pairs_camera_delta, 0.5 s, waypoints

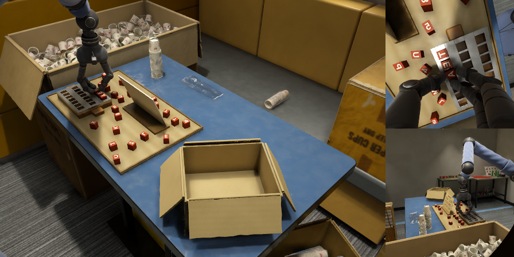R -379 -164 1298, -4 82 57, -96 13 -25, 13, tips 0 -18 176, 15 23 178, -15 12 175. Base. Camera 1492, 0 -78 -62

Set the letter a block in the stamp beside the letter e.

position x=-13 y=-11 z=-20 rotation rx=+1.4 ry=-0.7 rz=+0.9 grip=+7 thumb thumb_x=+0 thumb_y=-4 thumb_z=+0 index index_x=+0 index_y=-1 index_z=+0 middle middle_x=+0 middle_y=+8 middle_z=+2 | base forward=+0 left=+0 turn_left=+0.0
